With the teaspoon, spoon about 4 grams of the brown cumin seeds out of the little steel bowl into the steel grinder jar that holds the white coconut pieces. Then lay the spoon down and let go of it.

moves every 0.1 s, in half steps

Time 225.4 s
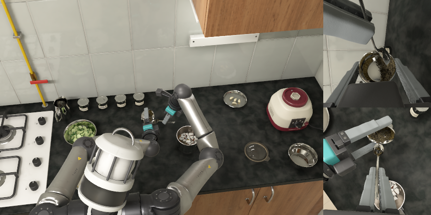C550 R503799479473595515554502584006e545772416 L482807495491531594522593471071e429761418

hold
hold
R498502501499500498500
R497504503498500494500
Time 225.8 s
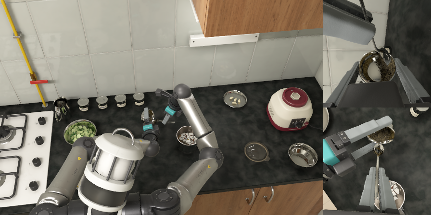C550 R503799479474595515554502584006e544772416 L482807494491531594522593471071e429761418

R491504505495500493500
R487504506495500493500
R488506508495500491500
R489508506495500491500
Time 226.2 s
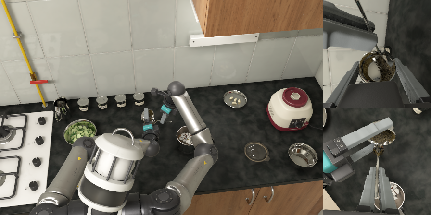C550 R501800480479597511554502584006e540771419 L482807494491531594522593471071e429761418

R488506508498500494500
R488506508
R486504509
R488506508501500504500
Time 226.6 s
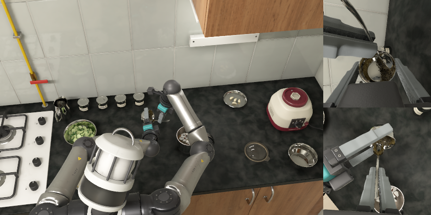C550 R498801482481598510554502584006e537771421 L482807495491531594522593471071e429761418

R491510505506500511500
R496514501511500519500
R502516499516500526500
R503518497517500530500
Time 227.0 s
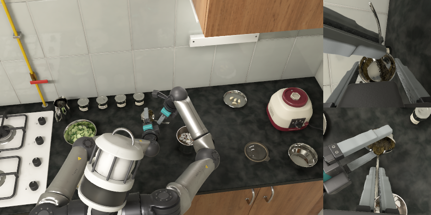C550 R498804482466592519554502584006e542776417 L482807495491531594522593471071e429761418

R503520497517500532500
R503522497517500532500
R506522498519500529500
R504520499519500529500
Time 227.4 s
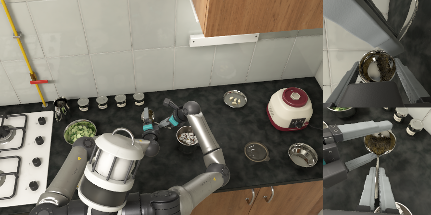C550 R499809482447578532553502584006e551784405 L482807495491531594522593471071e429761418

R501518497517498532500
R499520498517498532500
R499518503519500529500
R497518503519500529500
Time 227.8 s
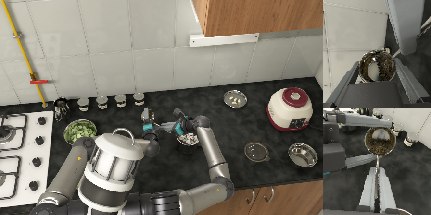C550 R499813482430559541552502585006e555791394 L482807495491531594522593471071e429761418

R495516504517500530500
R495514504517502530500
R498508501516502526500
R505502496511502519500
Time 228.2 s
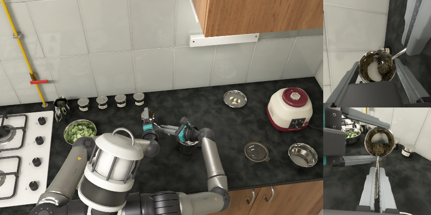C550 R498815482421538548552503585006e552800388 L482807494491531594522593471071e429761418

R516496490
R524492483500502500500
R529488479499502496500e528480478
R529488479496502495500
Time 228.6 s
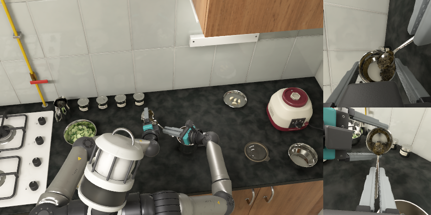C550 R504813479421537549554503584006e555799383 L482807494491531595522593471071e429761418

R524490483
R515494488497500499500
R507496495499500498500
hold
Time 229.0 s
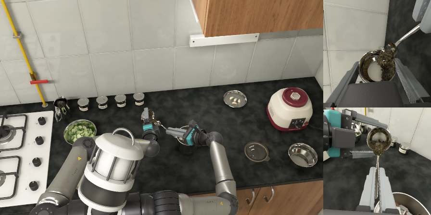C550 R506812477422539549554503584006e558796381 L482807495491531594522593471071e429761418

hold
hold
hold
hold
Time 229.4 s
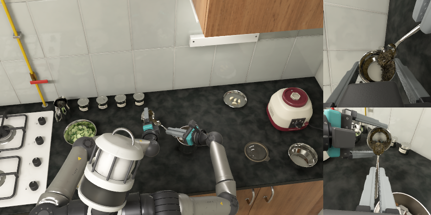C550 R506812477422539549554503584006e558796381 L482807495491531594522593471071e429761418

hold
hold
hold
hold
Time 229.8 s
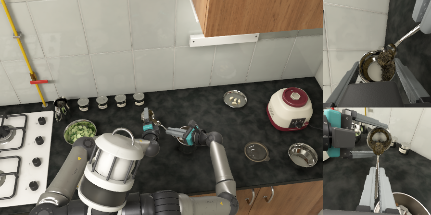C550 R506812477422539549554503584006e558796381 L482807494491531594522593471071e429761418

hold
hold
hold
hold
